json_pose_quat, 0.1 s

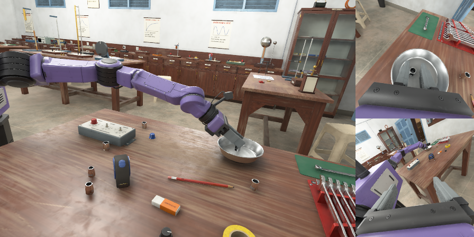R 377 -170 274, -18 95 -25, 96 11 -24, 94. L 441 909 52, 42 70 -58, 86 -51 0, 28. Base. Camera 892 468 340, -85 39 -36, 39 92 8
{"right": {"position": [0.377, -0.170, 0.274], "rotation": [0.515, -0.580, -0.539, -0.328], "gripper": 0.094}, "left": {"position": [0.441, 0.909, 0.052], "rotation": [0.225, -0.773, -0.439, -0.400], "gripper": 0.028}, "base": [0.000, 0.000, 0.000]}

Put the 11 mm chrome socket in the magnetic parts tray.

{"right": {"position": [0.376, -0.170, 0.274], "rotation": [0.515, -0.580, -0.539, -0.329]}, "left": {"position": [0.443, 0.869, 0.101], "rotation": [0.221, -0.776, -0.432, -0.402]}}
